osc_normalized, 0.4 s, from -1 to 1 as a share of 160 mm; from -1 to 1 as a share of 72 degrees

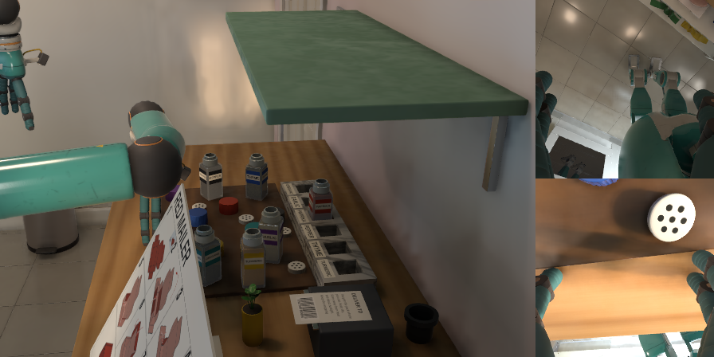R 487 -98 19, -1 0 -100, -53 -85 1, 120, tips 0 -69 145, 12 69 146, -12 68 147. L 320 196 219, 0 0 -100, 0 -100 0, 126, tips 0 75 145, 12 -74 147, -12 -74 147. Base. Camera -7 -1159 617, 55 73 -40, 80 -60 0

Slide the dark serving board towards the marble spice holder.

[0.003, -0.001, 0.000, -0.003, 0.001, -0.002, -0.88, 0.000, 0.008, 0.006, 0.000, -0.021, 0.009, 0.000, -0.012, 0.000, 0.000, 0.000, 0.000, 0.000, 0.000, 0.000, -1.00, 0.000, 0.000, 0.000, 0.000, 0.000, 0.000, 0.000, 0.000, 0.000, 0.000, 0.000, 0.000]
